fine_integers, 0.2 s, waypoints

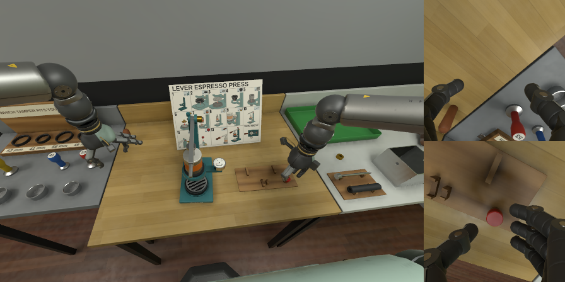R 438 -359 66, -1 1 -100, 47 -88 -1, 39, tips 0 -29 145, 23 27 146, 0 28 146, -23 27 147. L 547 303 148, 3 1 -100, -64 77 -1, 74, tips 0 47 145, 23 -102 129, 0 -45 146, -23 -101 131. Base. Camera 133 -10 643, 67 -8 -74, -13 -99 0
43755,-35874,6580,-30396,-7554,147,3917,0,-2936,14509,2303,2668,14639,0,2751,14634,-2303,2712,14655,54676,30311,14751,-10519,29264,-40,7448,0,4697,14513,2303,-10235,12932,0,-4522,14640,-2303,-10095,13072,0,0,0

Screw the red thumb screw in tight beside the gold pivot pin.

43851,-36026,4380,-30372,-7539,109,3280,0,-2536,14409,2303,2468,14639,0,2651,14634,-2303,2512,14655,54696,30271,14745,-10524,29269,-44,7485,0,4676,14483,2303,-10285,12882,0,-4606,14632,-2303,-10321,12850,2,3,-1
